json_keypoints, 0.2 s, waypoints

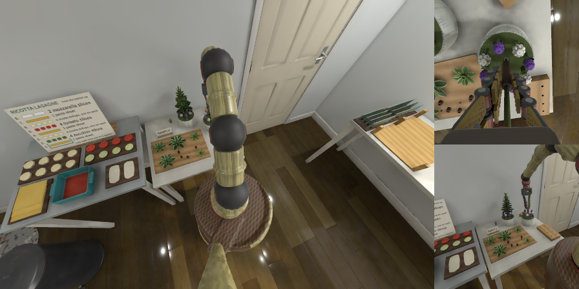R 458 -484 190, -15 17 -98, -75 -66 0, 16. Base. Camera 14 128 959, 27 -43 -86, -84 -54 0
{"arm": {"points": [475.6, -503.6, 307.2, 471.5, -471.9, 190.2, 444.5, -495.7, 190.2]}, "base": [0.0, 0.0, 0.000]}

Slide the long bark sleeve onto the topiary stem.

{"arm": {"points": [474.8, -503.9, 288.6, 469.0, -474.7, 171.3, 446.6, -494.5, 171.3]}, "base": [0.0, -0.1, 0.000]}
